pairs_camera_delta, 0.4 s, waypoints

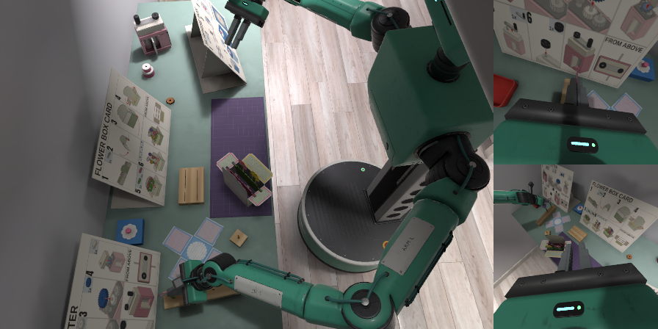R -42 -349 1008, -45 85 27, -81 -52 29, 13. L -216 369 1020, -71 47 52, -21 -85 48, 0. Base. Camera 1989, -2 -45 -89

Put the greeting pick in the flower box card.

R: position x=+0 y=+0 z=+0 | L: position x=-1 y=-7 z=-12 rotation rx=+0.0 ry=-0.1 rz=+0.0 grip=+1 | base forward=+0 left=+0 turn_left=+0.0
